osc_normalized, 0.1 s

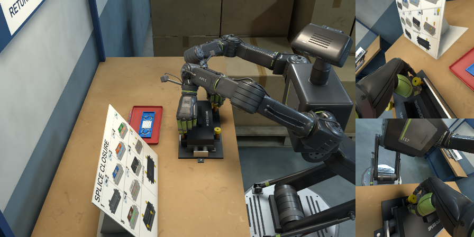R 396 -87 93, 0 1 -100, -77 63 1, 17, tips 14 24 124, 15 69 125, 7 43 74, -10 40 66, -21 40 59. L 528 86 93, 0 0 -100, -16 -99 0, 17, tips 14 -25 124, 15 -69 125, 7 -43 74, -10 -40 66, -21 -39 59. Base. Camera 491 1135 996, 4 -78 -63, -100 -3 -2

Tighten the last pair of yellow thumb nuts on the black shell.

[-0.002, 0.000, 0.001, 0.000, 0.000, 0.000, 0.64, 0.000, 0.000, 0.000, 0.000, 0.000, 0.000, 0.000, 0.000, 0.000, 0.000, 0.000, 0.000, 0.000, 0.000, 0.000, -0.002, 0.000, 0.001, 0.000, 0.000, 0.000, 0.66, 0.000, 0.000, 0.000, 0.000, 0.000, 0.000, 0.000, 0.000, 0.000, 0.000, 0.000, 0.000, 0.000, 0.000, 0.000, 0.000, 0.000, 0.000]
